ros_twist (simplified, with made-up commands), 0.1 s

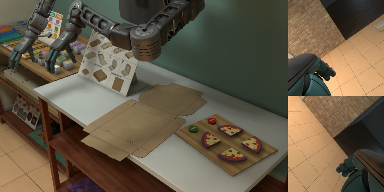R 414 -490 1078, 6 -19 -98, 98 19 3, 96, tips 15 -12 123, 21 106 124, 4 106 125, -13 107 122. L 456 -56 1223, 0 0 -100, -100 0 0, 96, tips 15 12 123, 21 -106 124, 4 -106 125, -13 -107 122. Base. Camera 1133 1084 1793, -62 -62 -49, -71 71 0

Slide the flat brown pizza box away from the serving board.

right_twist: {linear: {x: 0.055, y: 0.114, z: -0.136}, angular: {x: -0.12, y: 0.24, z: 0.41}}
right_gripper: {position: 0.096}
right_thumb: {thumb_x: 0.000, thumb_y: 0.000, thumb_z: 0.000}
right_index: {index_x: 0.000, index_y: 0.000, index_z: 0.000}
right_middle: {middle_x: 0.000, middle_y: 0.000, middle_z: 0.000}
right_ring: {ring_x: 0.000, ring_y: 0.000, ring_z: 0.000}
left_twist: {linear: {x: 0.000, y: 0.000, z: 0.000}, angular: {x: 0.00, y: 0.00, z: 0.00}}
left_gripper: {position: 0.096}
left_thumb: {thumb_x: 0.000, thumb_y: 0.000, thumb_z: 0.000}
left_index: {index_x: 0.000, index_y: 0.000, index_z: 0.000}
left_middle: {middle_x: 0.000, middle_y: 0.000, middle_z: 0.000}
left_ring: {ring_x: 0.000, ring_y: 0.000, ring_z: 0.000}
cmd_vel: {linear: {x: 0.000, y: 0.000}, angular: {z: 0.00}}
